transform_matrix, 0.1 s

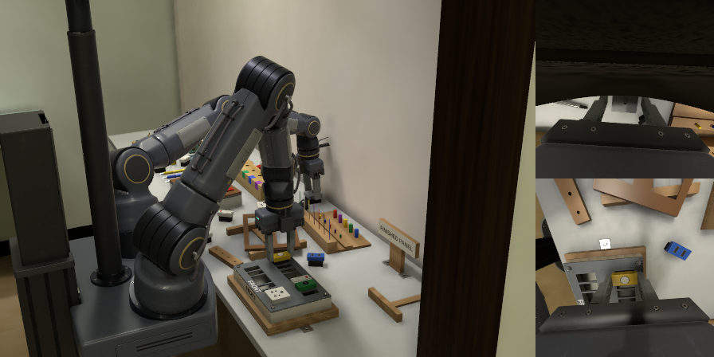R 378 -3 835, 0 0 -100, 100 0 0, 43. L 677 402 793, 10 -1 -100, -5 -100 0, 60. Base. Camera -200 -1285 1576, 37 86 -36, 92 -40 -2
right matrix: -0.001 1.000 0.003 0.378 1.000 0.001 -0.004 -0.003 -0.004 0.003 -1.000 0.835; gripper: 0.043
left matrix: 0.994 -0.052 0.098 0.677 -0.051 -0.999 -0.008 0.402 0.098 0.003 -0.995 0.793; gripper: 0.060
base: 0.000 0.000 0.000

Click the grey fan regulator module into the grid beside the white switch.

right matrix: -0.002 1.000 0.001 0.378 1.000 0.002 -0.005 -0.004 -0.005 0.001 -1.000 0.831; gripper: 0.033
left matrix: 0.994 -0.052 0.100 0.677 -0.051 -0.999 -0.005 0.402 0.100 0.000 -0.995 0.793
